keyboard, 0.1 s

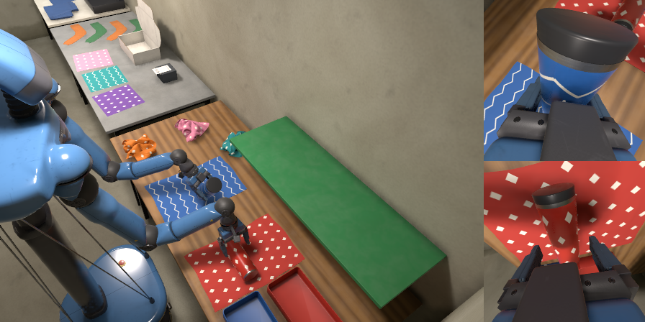R 1 1250 724, 20 96 -18, 85 -7 53, 94. L -122 1240 1005, 61 75 -25, -56 18 -81, 77. Base. Camera 1348, 1 72 70, 100 -2 0

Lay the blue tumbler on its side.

R> a11 r2 w5 i3 L> a9 f1 w8 i2 e1 j3 x6
